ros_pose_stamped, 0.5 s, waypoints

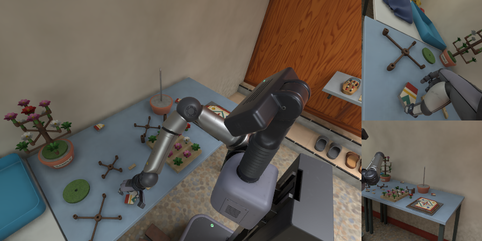R 441 149 47, 0 0 -100, 95 30 0, 39, tips 13 4 105, 13 75 106, 5 36 63, -8 34 56. Base. Camera 98 372 867, 33 -64 -69, -86 -50 5
pose: {position: {x: 0.4412, y: 0.1487, z: 0.0475}, orientation: {x: 0.592, y: 0.806, z: 0.000, w: 0.001}}
gripper: {position: 0.0389}
thumb: {thumb_x: 0.0129, thumb_y: 0.0040, thumb_z: 0.1047}
index: {index_x: 0.0126, index_y: 0.0746, index_z: 0.1056}
middle: {middle_x: 0.0053, middle_y: 0.0365, middle_z: 0.0627}
ring: {ring_x: -0.0083, ring_y: 0.0338, ring_z: 0.0560}
base: {forward: 0.0000, left: 0.0000, turn_left: 0.000}

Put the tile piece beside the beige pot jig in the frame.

pose: {position: {x: 0.4416, y: 0.1491, z: 0.0176}, orientation: {x: 0.592, y: 0.806, z: 0.000, w: 0.001}}
gripper: {position: 0.0388}
thumb: {thumb_x: 0.0129, thumb_y: 0.0039, thumb_z: 0.1046}
index: {index_x: 0.0127, index_y: 0.0746, index_z: 0.1056}
middle: {middle_x: 0.0053, middle_y: 0.0372, middle_z: 0.0622}
ring: {ring_x: -0.0082, ring_y: 0.0338, ring_z: 0.0561}
